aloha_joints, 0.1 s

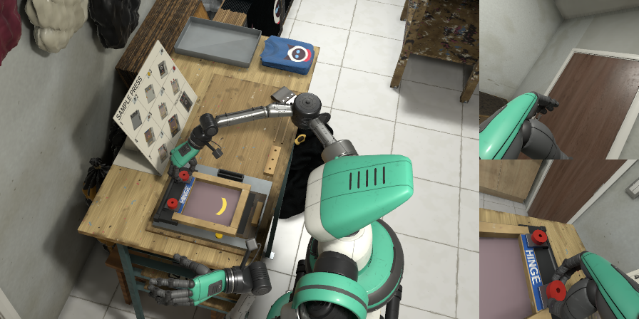R joints 108 54 -100 87 104 -52 -15, 606 -208 84, 1 -1 -100, 72 70 0, 26, tips 15 25 124, 24 65 125, 7 67 125, -9 41 57, -21 41 52. L joints 57 14 8 144 -11 -93 67, 450 326 457, 99 -12 -9, -15 -89 -44, 96, tips 15 12 123, 21 -106 124, 4 -106 125, -13 -107 122, -28 -104 102. Torso joints 221. Base. Camera 166 878 1640, 14 -61 -78, -96 -26 4
[0.988, 0.249, 0.136, 2.516, -0.192, -1.623, 1.168, 1.00, 0.015, 0.012, 0.123, 0.021, -0.106, 0.124, 0.004, -0.106, 0.125, -0.013, -0.107, 0.122, -0.028, -0.104, 0.102, 1.890, 0.940, -1.740, 1.514, 1.811, -0.914, -0.259, 0.27, 0.015, 0.025, 0.124, 0.024, 0.065, 0.125, 0.007, 0.067, 0.125, -0.009, 0.041, 0.057, -0.021, 0.041, 0.052, 0.221, 0.000, 0.000, 0.000]

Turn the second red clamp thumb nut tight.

[0.991, 0.249, 0.135, 2.516, -0.192, -1.625, 1.167, 1.00, 0.015, 0.012, 0.123, 0.021, -0.106, 0.124, 0.004, -0.106, 0.125, -0.013, -0.107, 0.122, -0.028, -0.104, 0.102, 1.985, 0.957, -1.848, 1.667, 1.467, -0.883, 0.395, 0.11, 0.017, 0.050, 0.116, 0.022, 0.052, 0.121, 0.006, 0.053, 0.120, -0.010, 0.042, 0.056, -0.021, 0.041, 0.052, 0.221, 0.000, 0.000, 0.000]
